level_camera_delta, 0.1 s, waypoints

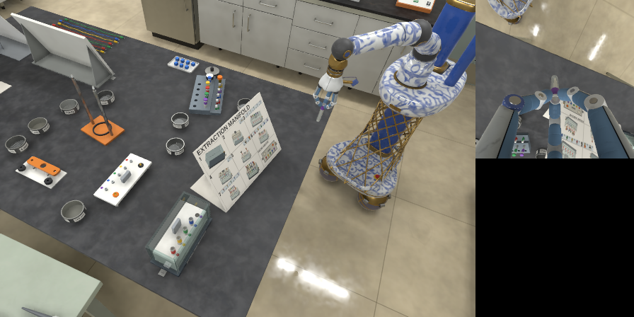R 387 863 994, -1 100 0, -55 -1 -84, 10, tips 0 -12 146, 12 6 146, -11 6 146. Base. Camera 1924, 3 78 63, 100 -4 0

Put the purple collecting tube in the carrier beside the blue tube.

R500500499500502500490t500511494i482491489m514492491 B525518489
